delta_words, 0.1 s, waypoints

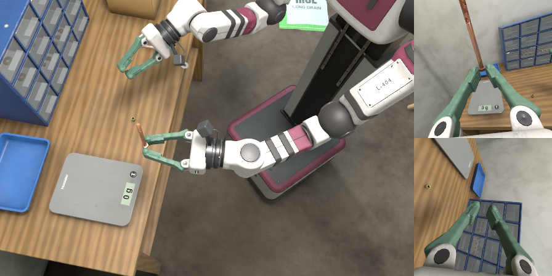R -178 779 498, -75 34 -57, -46 -88 7, 16. L -99 719 268, -99 1 10, 10 0 99, 11. Camera 1722, 3 93 37, 100 -3 0

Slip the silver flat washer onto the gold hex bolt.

R left 11 down 24 away 40 tipaway 22 cw 5 tipleft 10 L right 0 close 11
